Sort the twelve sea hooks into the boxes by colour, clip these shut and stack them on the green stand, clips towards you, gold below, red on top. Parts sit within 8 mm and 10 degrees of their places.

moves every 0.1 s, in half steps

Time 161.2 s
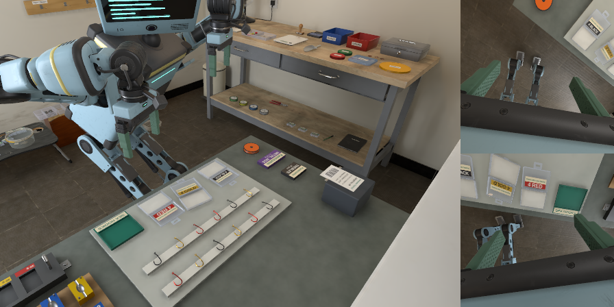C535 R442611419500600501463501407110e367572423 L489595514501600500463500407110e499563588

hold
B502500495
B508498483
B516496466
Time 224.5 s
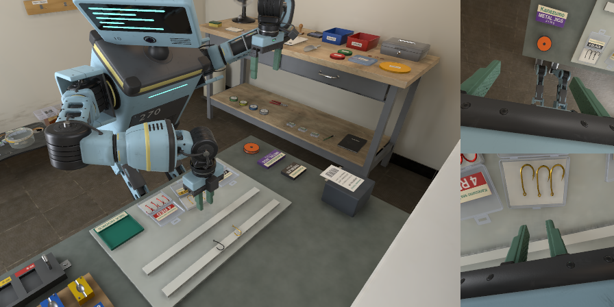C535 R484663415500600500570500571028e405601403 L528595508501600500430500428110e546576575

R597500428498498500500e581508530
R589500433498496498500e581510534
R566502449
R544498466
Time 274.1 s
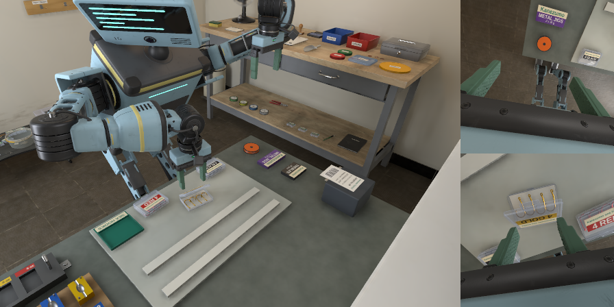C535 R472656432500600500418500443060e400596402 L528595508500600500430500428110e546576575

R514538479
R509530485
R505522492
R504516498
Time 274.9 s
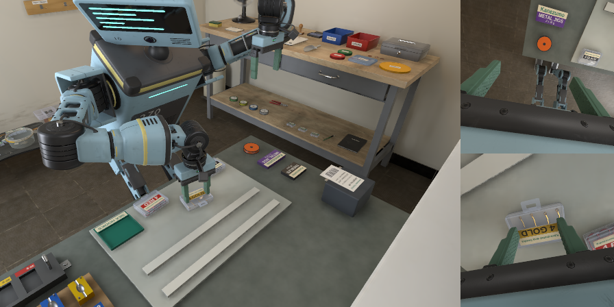C535 R475664428500600499418500443060e402600402 L528595508500600500430500428110e546576575

R500480500500494500500
R500480500500474500500
R498492500500452500524
R500500502500424500500e500500500
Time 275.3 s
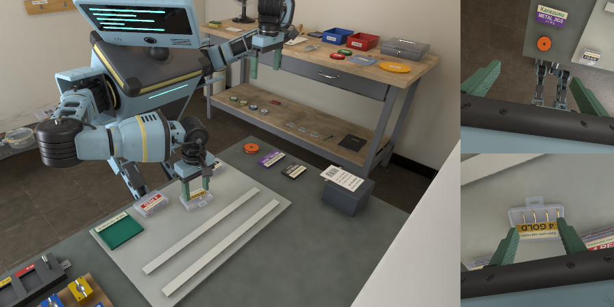C535 R475661428500600500430500428065e402599402 L528595508500600500430500428110e546576575

R500500502500402500500
R500500502500394500500e500500500
R498500500500392500500
R498500502500394498500
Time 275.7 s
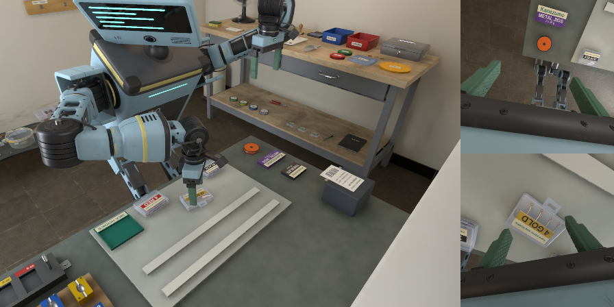C535 R475661428500600500500500400084e402599402 L528595508501600500430500428110e546575575

R498502502500402498500e496504498
R498500502500424500500
R500498500498452500500
R500500500500478500500
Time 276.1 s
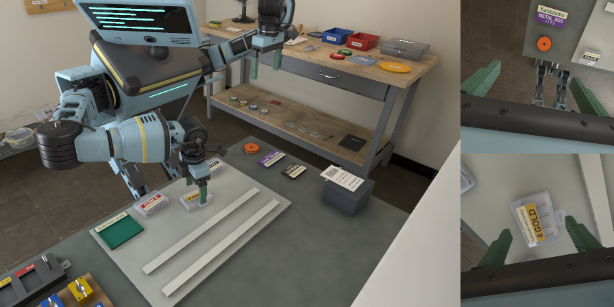C535 R474661429500600500554500416084e401600402 L528595508500600500430500428110e546575575

hold
R500500500500500500500
hold
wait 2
R502516500500498500500
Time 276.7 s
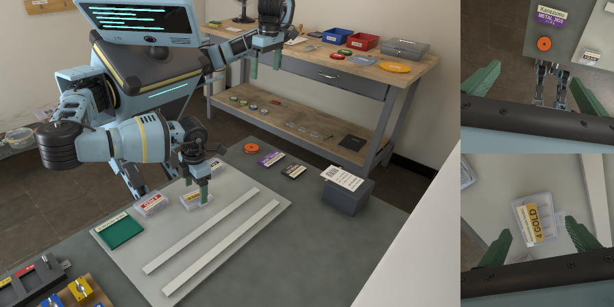C535 R474661429500600500557500417084e401601402 L528595508500600500430500428110e546575575

R502530498500498500494
R502530498
R500522500
R500514500
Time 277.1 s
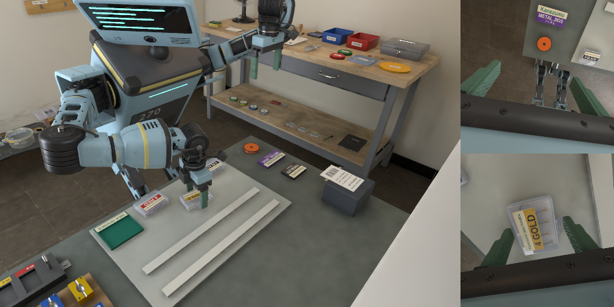C535 R475667428500600500557500418078e402604402 L528595508500600500430500428110e546575575

R500506500500500500483
hold
hold
hold
R500498500500500500495
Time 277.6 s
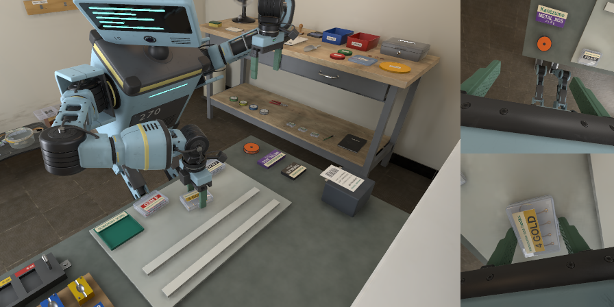C535 R475668428500600500557500418064e402604402 L528595508500600500430500428110e546575575

R500482500
R500464500
R496462498500506500500
R489470493500518500500e488480499
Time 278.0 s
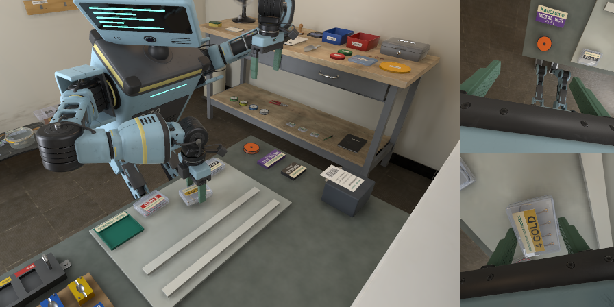C535 R474661428500600500554500416064e401602402 L528595508500600500430500428110e546575575

R475484482500544500500e467486495
R458494473500572500500e451492492
R445498466502594500500e437496491
R437500461502606502500e429502492
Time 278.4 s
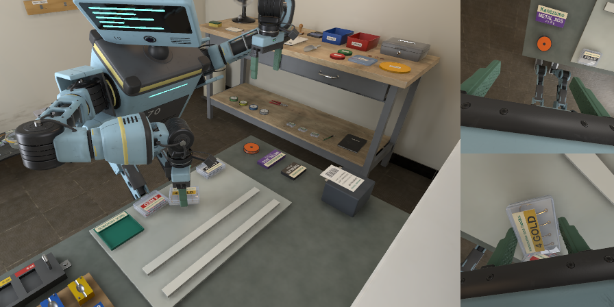C535 R464660422501600500499500400064e391599400 L528595508500600500430500428110e546575575

R435500459500610502500e425502496
R435500459500610502500e426502500
R437500459500610502500e424502502
R437500459502610502500e426506506
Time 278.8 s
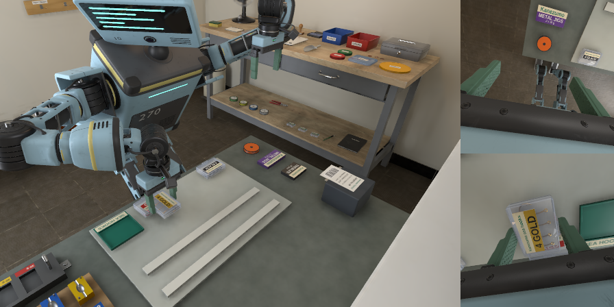C535 R450660413500600500426500433064e375600400 L528595508500600500430500428110e546576575

R437500459500610500500e429506510
R435500461500610502500e433504513
R437500461500610502500
R437500459500610500500
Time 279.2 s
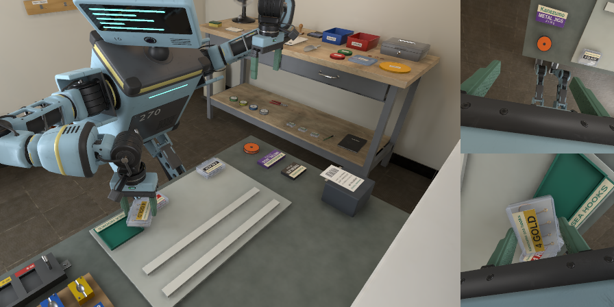C535 R436660404500600500401500510064e360602403 L528595508500600500430500428110e546576575

R439500461500604500500
R445502466500594500500
R460508475500570502500
R477514484500542502500
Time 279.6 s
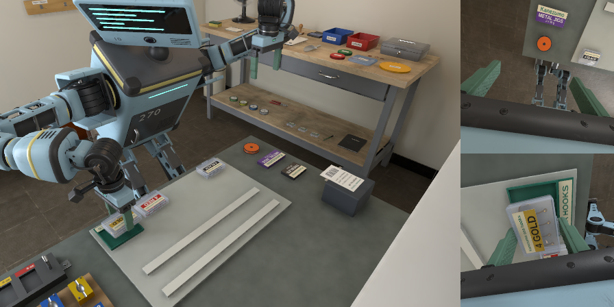C535 R426661397500600500424500565064e349605406 L528595508500600500430500428110e546576575

R491514493500518500500
R498512498e496498500
R500506500500500500500e500496498
Re500498498
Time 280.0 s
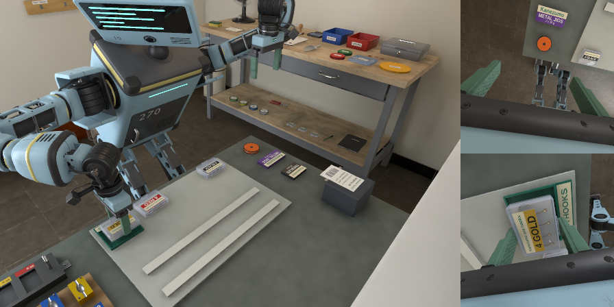C535 R425663396500600500428500569064e348605407 L528595508500600500430500428110e546575575

hold
hold
R496510498
R494520494500502500500
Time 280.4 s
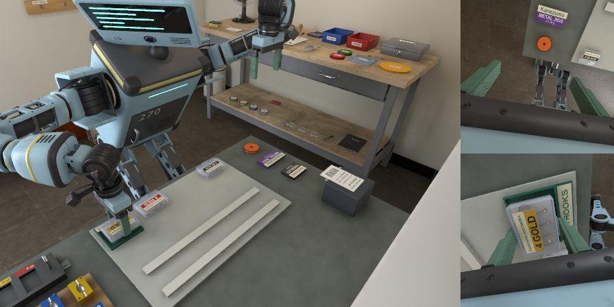C535 R424665396500600500428500569064e347605407 L528595508500600500430500428110e546576575

R496520496
R498514498
R500508500
R500504500500500500513
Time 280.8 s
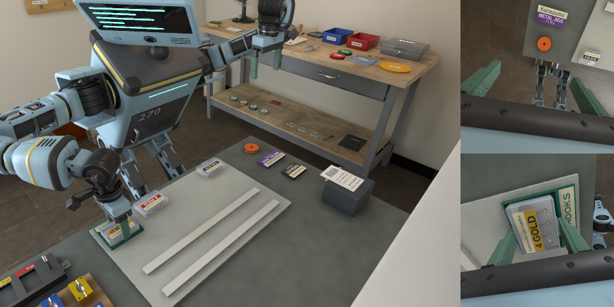C535 R424667396500600499428500570064e347606407 L528595508500600500430500428110e546575575

hold
hold
hold
R500496500
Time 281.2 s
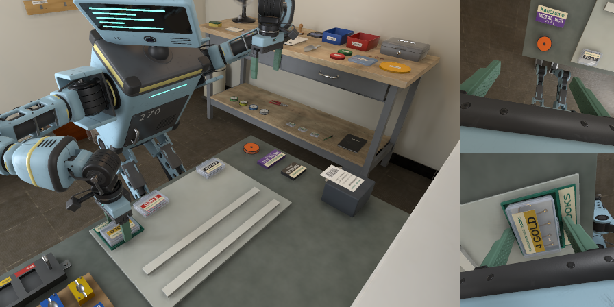C535 R424667396500600500428500570077e347606407 L528595508500600500430500428110e546576575

R500482500
R500470502
R507470509
R518478521
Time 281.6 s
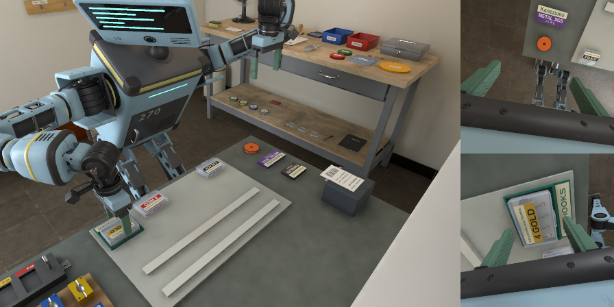C535 R425662397500600500428500570077e347605407 L528595508501600500430500428110e546575575

R540488547e535486487
R560496574e557482480
R573500591e580478476
R578500598
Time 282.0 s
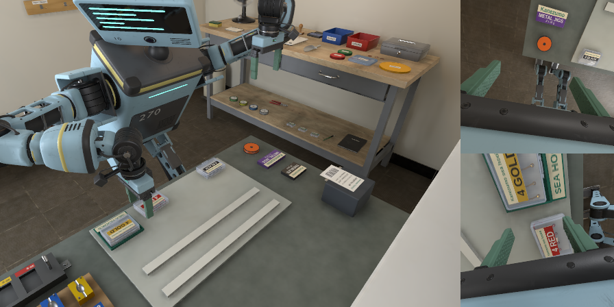C535 R439661413500600499428500570077e359602403 L528595508500600500430500428110e546576575

R582498600500498500500
R582500600502498500500
R582500600e622482496
R578500594e621484507
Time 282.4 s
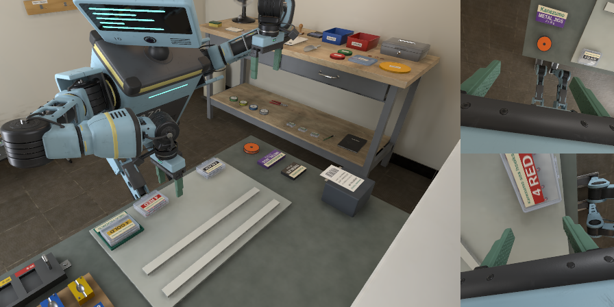C535 R457661435500600500428500569077e384598400 L528595508501600500430500428110e546576575

R560500574e593488511
R538502549e561468515
R529500536502498500500e553418530
R529498534e554386546
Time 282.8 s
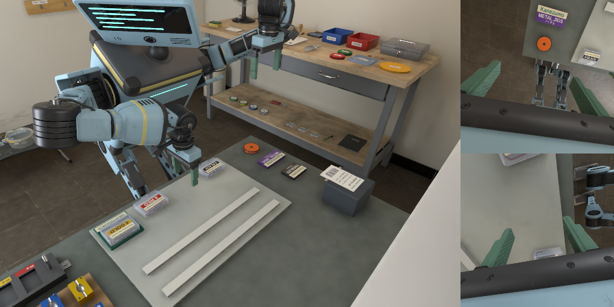C535 R466661447500600500427500568077e401588404 L528595508501600500430500428110e546576575

R529498532e552398552
R533498540e559416560
R553498560e585420584
R566500579e598432601
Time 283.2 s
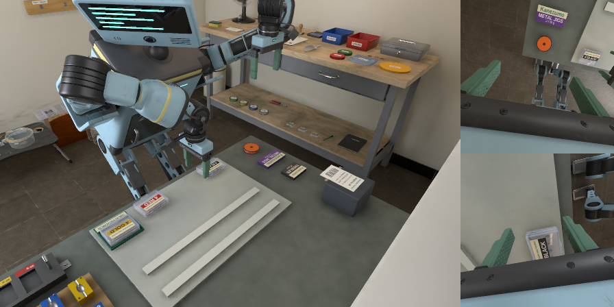C535 R475661458500600500427500568077e416568418 L528595508501600500430500428110e546576575

R564500575e583458588
R546502555e557482560
R524502528500500498500
R507502510
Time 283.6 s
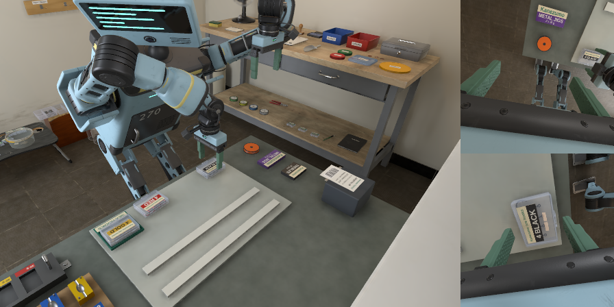C535 R483661468500600500427500568077e430562433 L528595508500600500430500428110e546575575

hold
R500500500
hold
hold
R502514500
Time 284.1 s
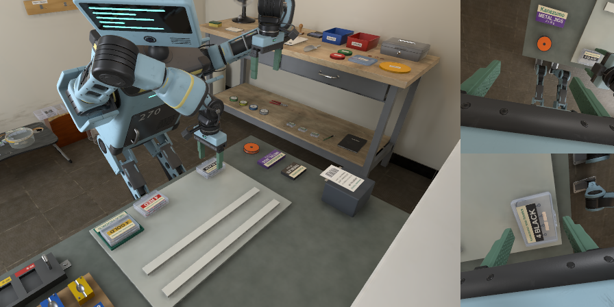C535 R484662468500600500427500568077e430562433 L528595508500600500430500428110e546575575

R502528500e515506511
R500528500e515502515
R500520500e511500511
R500512500
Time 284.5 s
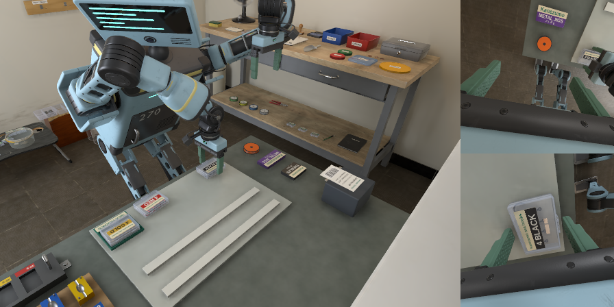C535 R484667468500600500427500568077e433563435 L528595508500600500430500428110e546576575

R500506500500500500485
hold
hold
R500500500500500500496
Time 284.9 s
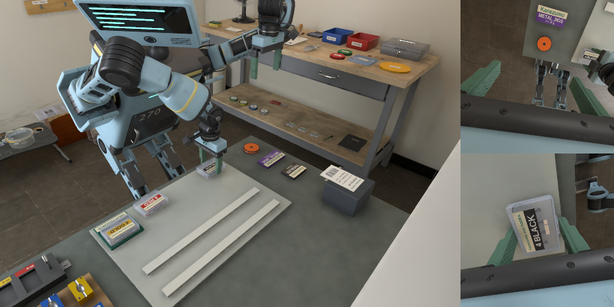C535 R484668468500600500427500568065e433563435 L528595508500600500430500428110e546576575

R500496500
R500482500
R500468500
R498458498
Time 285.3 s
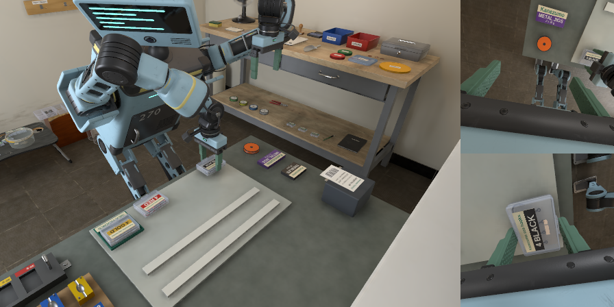C535 R484663468500600500427500568064e432562435 L528595508500600500430500428110e546576575

R493456492
R478472474e461498467
R460490453e447522436
R440500428e423546410
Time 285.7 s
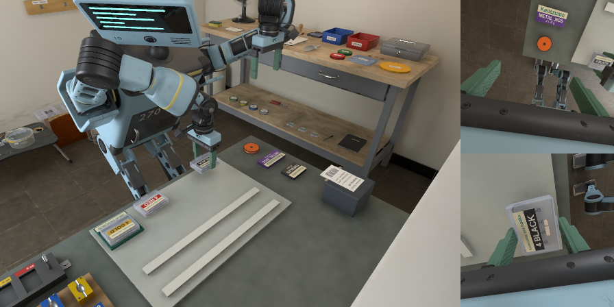C535 R477658461500600500427500568064e423562427 L528595508500600500430500428110e546576575

R427502411e396566396
R420502406e380574405
R420500404e376574425
R422500406e376566448
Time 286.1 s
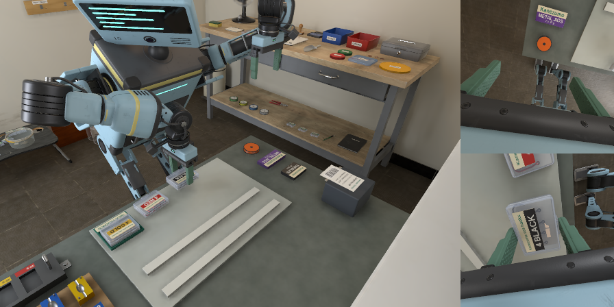C535 R460658440501600500427500568064e398577407 L528595508500600500430500428110e546576575

R420502404500502502500e375560466
R420502404e376558480
R422500404e383554493
R422500404498500500500
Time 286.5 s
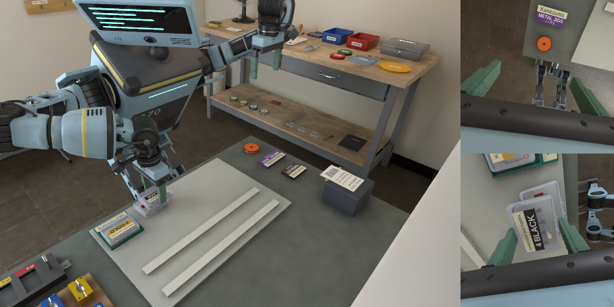C535 R443658418500600501428500569064e370590402 L528595508500600500430500428110e546576575

R424500406
R427500407
R431500413
R449500434
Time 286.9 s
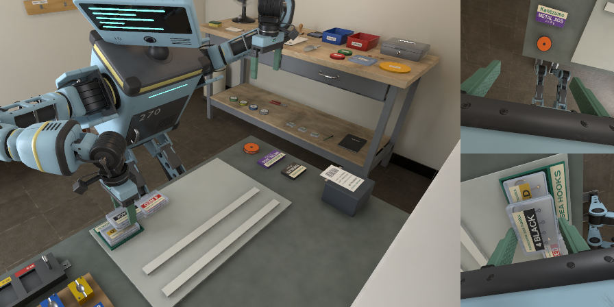C535 R427658399500600501428500569064e351598406 L528595508500600500430500428110e546576575

R471500460
R488498481498500500500
hold
hold
hold
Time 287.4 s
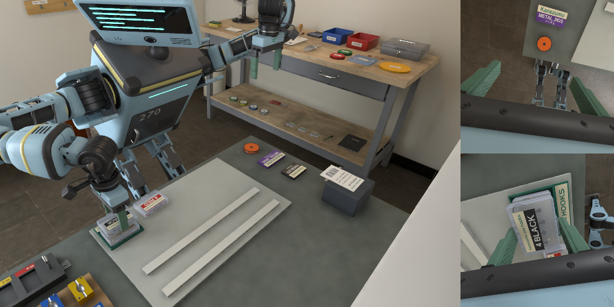C535 R424658396500600500428500569064e347600407 L528595508500600500430500428110e546576575

hold
R498510500
R498520500
R498522500
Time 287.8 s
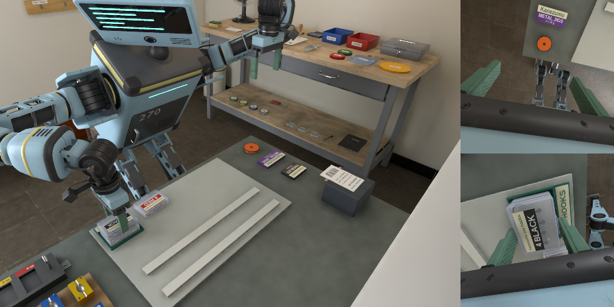C535 R424661396500600500428500569064e347600407 L528595508500600500430500428110e546576575

R500516500
R500508500
R500506500500500500513
hold
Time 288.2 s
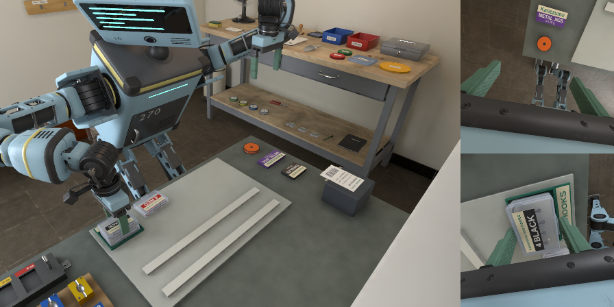C535 R424662396499600500428500569074e347601407 L528595508500600500430500428110e546576575

hold
hold
R500496500
R500484500
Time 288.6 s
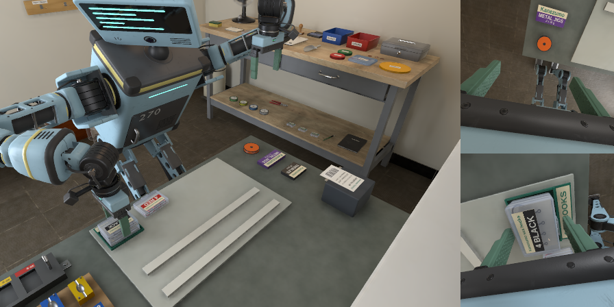C535 R424662396500600500428500569077e347601407 L528595508500600500430500428110e546576575

R500470502
R505468508
R511476517
R527486540500496500500
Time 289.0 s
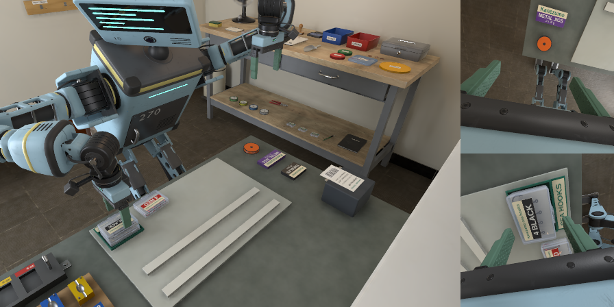C535 R426656398500600500428500569077e348600407 L528595508501600500430500428110e546576575

R539496567500494500500
R551502588500492500500
R555504592502492500500
R546516577502492500500e563480485
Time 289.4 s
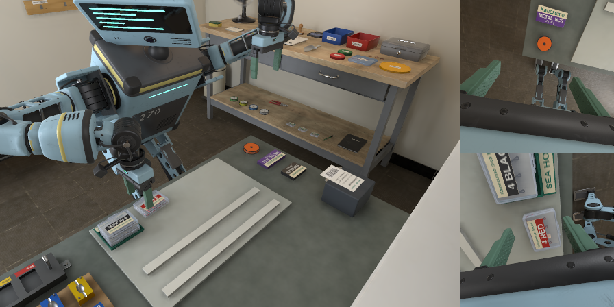C535 R437656417500600500424500565077e358596404 L528595508500600500430500428110e546576575

R534526553
R518524529500498500500
R505518512
R500510502
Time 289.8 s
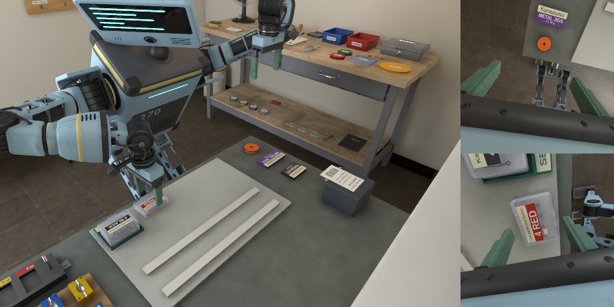C535 R440661422500600500423500563077e366595402 L528595508500600500430500428110e546576575

R500504500
hold
hold
R500514498
R502526498
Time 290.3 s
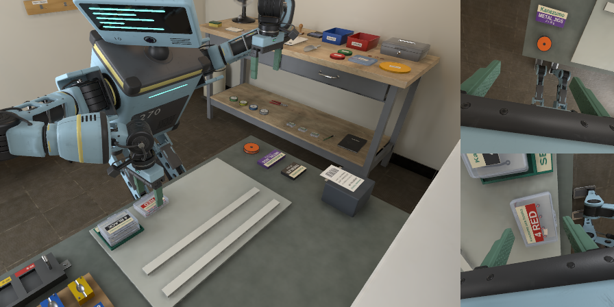C535 R440663422500600500423500563077e366596402 L528595508500600500430500428110e546576575

R502526498
R500520500
R498512500
R500504500502498500484
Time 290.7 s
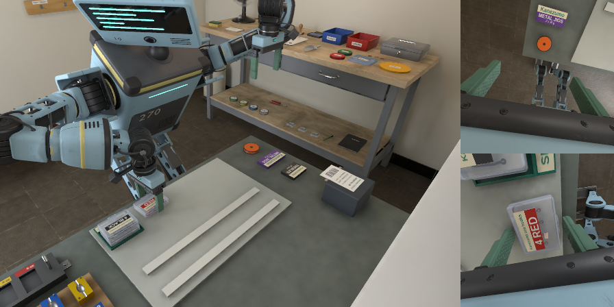C535 R440667422500600500423500563077e367597401 L528595508500600500430500428110e546576575

hold
R500500500500500500500
hold
R500498500
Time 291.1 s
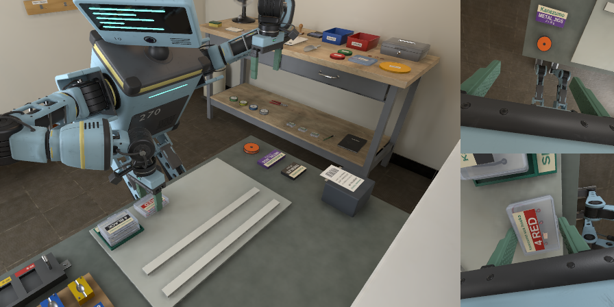C535 R440667422500600500422500563065e367598401 L528595508500600500430500428110e546576575

R500486500500500500496
R500468500
R500446500
R500432498e492472507
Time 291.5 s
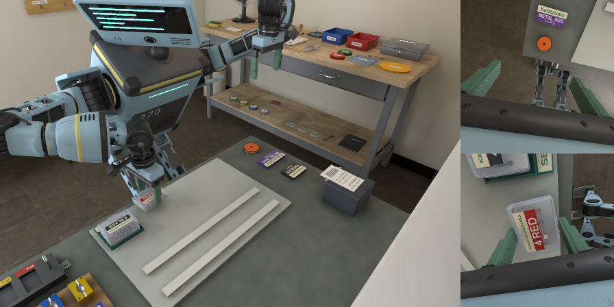C535 R440658422500600500422500563064e366595402 L528595508500600500430500428110e546576575

R493448487500502500500e483478507
R482474471
R466492445500506500500
R454498419500508500500
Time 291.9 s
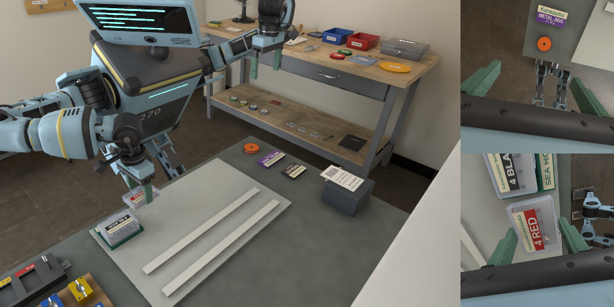C535 R435653413500600501424500566064e359594404 L528595508500600500430500428110e546576575

R447500410500508500500
R447500414498508500500
R461500435
R477502460498504500500
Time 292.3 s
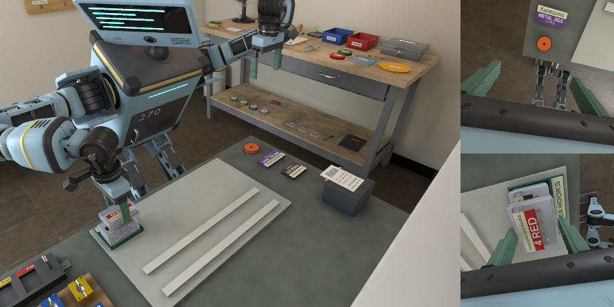C535 R425653397500600501428500569064e348600407 L528595508500600500430500428110e546576575

R488502481
hold
hold
hold
hold
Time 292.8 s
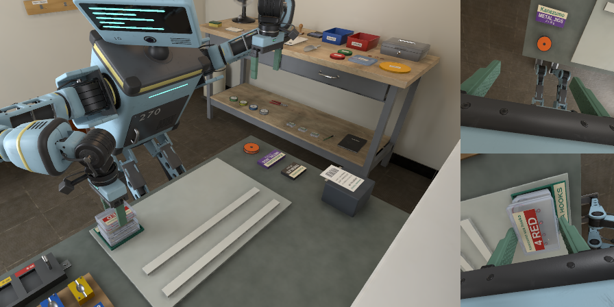C535 R424653395500600500428500570064e347600408 L528595508500600500430500428110e546576575

R500508500e502496500
R498518500500498500500e500494502
R498518500
R500512502
